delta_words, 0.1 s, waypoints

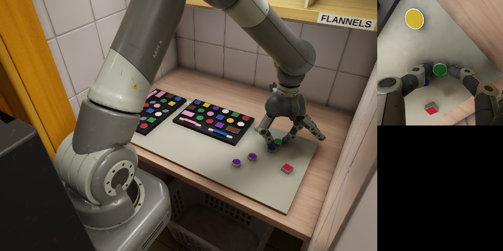R 263 611 680, 1 100 0, 99 -1 12, 27, tips 0 -26 176, 30 125 157, 0 24 178, -30 125 157. Camera 647, -3 63 78, 100 4 0

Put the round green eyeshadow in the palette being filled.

R down 1 tipaway 0 close 18t500504498i500495504m500494498r500497503
